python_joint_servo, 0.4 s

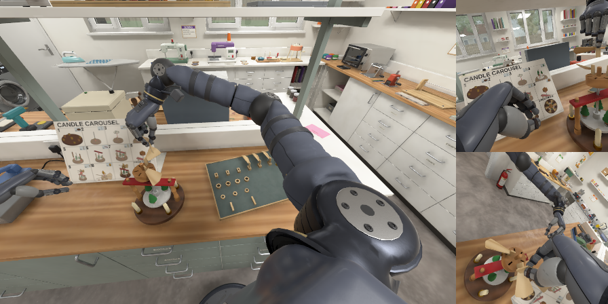R joints 89 37 -74 76 115 -78 -52, 586 -121 312, 5 5 -100, -2 100 5, 0, tips 15 41 125, 17 55 126, 7 45 63, -10 43 56, -22 42 51. L joints 65 33 -54 52 123 -61 -42, 685 152 212, -9 -62 -78, -69 60 -40, 5, tips 15 -37 125, 21 -57 126, 4 -57 126, -12 -57 122, -28 -60 109. Torso joints 781. Base. Head -41 43. Camera 113 -55 638, 55 -48 -68, -66 -75 0
right.servo_j([1.559, 0.640, -1.290, 1.325, 2.012, -1.360, -0.914])
right.gripper.move(0.000)
right.move_thumb(0.015, 0.041, 0.125)
right.move_index(0.017, 0.055, 0.126)
right.move_middle(0.007, 0.045, 0.063)
right.move_ring(-0.010, 0.043, 0.056)
right.move_little(-0.022, 0.042, 0.051)
left.servo_j([1.128, 0.568, -0.937, 0.902, 2.139, -1.064, -0.729])
left.gripper.move(0.005)
left.move_thumb(0.015, -0.037, 0.125)
left.move_index(0.021, -0.057, 0.126)
left.move_middle(0.004, -0.057, 0.126)
left.move_ring(-0.012, -0.057, 0.122)
left.move_little(-0.028, -0.060, 0.109)
torso.move(0.781)
base.move(0.000, 0.000, 0.000)
head.move(-0.723, 0.750)

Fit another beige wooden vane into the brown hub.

right.servo_j([1.500, 0.483, -1.276, 1.188, 1.992, -1.358, -1.057])
right.gripper.move(0.001)
right.move_thumb(0.016, 0.052, 0.121)
right.move_index(0.018, 0.044, 0.122)
right.move_middle(0.007, 0.044, 0.062)
right.move_ring(-0.011, 0.044, 0.055)
left.servo_j([1.127, 0.571, -0.938, 0.909, 2.138, -1.060, -0.724])
left.move_thumb(0.015, -0.036, 0.125)
left.move_little(-0.028, -0.059, 0.109)
head.move(-0.721, 0.751)
